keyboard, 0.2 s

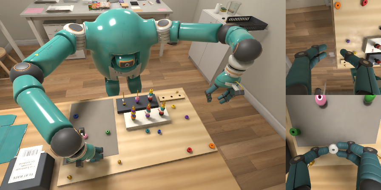R -187 595 192, -3 99 14, 98 0 22, 17, tips 0 -19 129, 12 16 130, -12 14 130. L 338 451 401, 1 100 0, -100 1 -8, 34, tips 0 26 145, 12 -25 147, -12 -25 146. Base. Camera 622, 4 74 67, 100 -5 0

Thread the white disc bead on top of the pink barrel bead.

R> d10 r22 w16 k2 e2 x2
